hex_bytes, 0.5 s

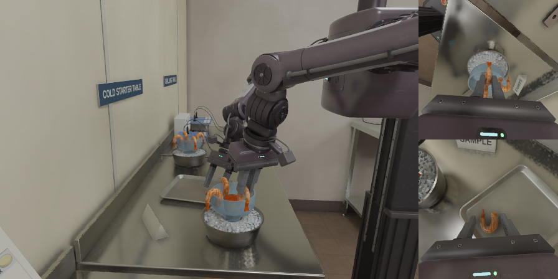R 21 395 876, -36 87 -35, -69 0 72, 57. L 90 274 608, -13 95 28, -91 0 -41, 15. Base. Camera 435, 0 25 97, 100 -2 0

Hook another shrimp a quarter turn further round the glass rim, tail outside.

7A98038A58008008008368578008C8800800800DFA800800800
